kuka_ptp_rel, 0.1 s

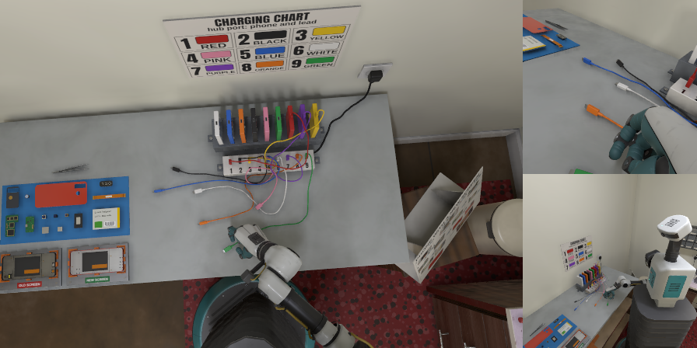R joints -27 19 124 26 -50 27, 334 -218 862, 11 46 -88, 98 -18 3, 9, tips 18 30 107, 18 64 107, 7 44 74, -10 41 65, -22 39 59. Torso joints 430. Base. Camera 283 -297 2091, 14 -10 -99, -63 -78 -1

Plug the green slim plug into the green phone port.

PTP_REL {A1 0.58, A2 -1.11, A3 -1.36, A4 1.05, A5 0.25, A6 -2.64}
GRIP(8.7)
